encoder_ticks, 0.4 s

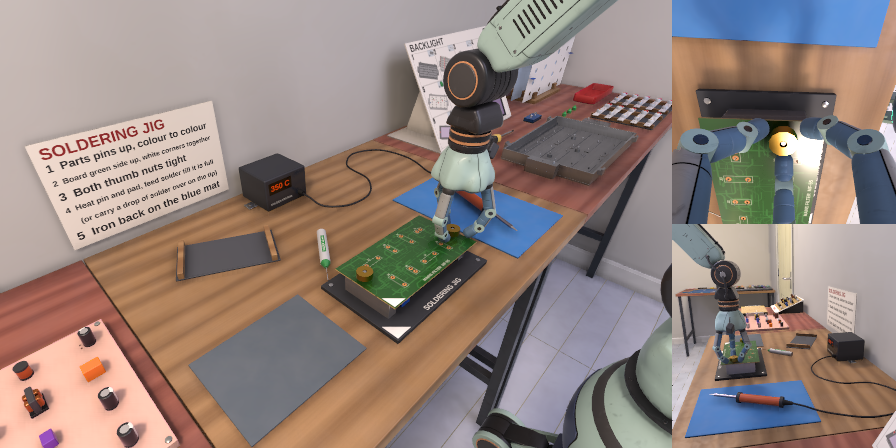R joints 12 -4 131 3 42 -161, 299 -63 883, 0 0 -100, -84 55 0, 33, tips 0 -24 147, 22 13 147, -21 12 147. Torso joints 153. Base. Camera 81 491 1269, 55 -62 -56, -76 -65 -2
2180,2002,3539,2084,2527,220,33,0,-24,147,22,13,147,-21,12,147,153,0,0,2048

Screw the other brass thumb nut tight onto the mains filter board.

2180,2004,3539,2085,2524,220,21,0,-18,147,18,10,147,-16,9,146,153,0,0,2048
